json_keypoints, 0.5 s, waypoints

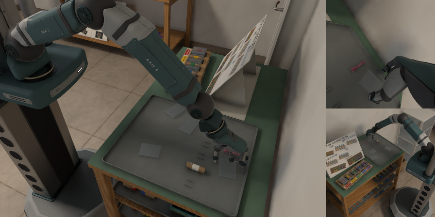R 759 -41 43, 1 -13 -99, 99 11 0, 41, tips 15 8 124, 15 85 126, 6 43 74. Base. Camera 712 -540 694, -24 69 -68, 95 33 0
{"arm": {"points": [757.5, -24.8, 161.6, 728.9, -43.9, 42.6, 789.5, -37.4, 42.6], "thumb": [14.7, 8.2, 124.4], "index": [14.9, 84.8, 125.7], "middle": [6.2, 43.4, 74.1]}, "base": [0.0, 0.0, 0.000]}

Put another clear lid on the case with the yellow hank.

{"arm": {"points": [758.1, -25.0, 136.1, 731.9, -43.7, 17.1, 788.0, -37.7, 17.2], "thumb": [15.1, 12.3, 124.4], "index": [15.3, 81.3, 125.6], "middle": [6.2, 43.6, 73.9]}}
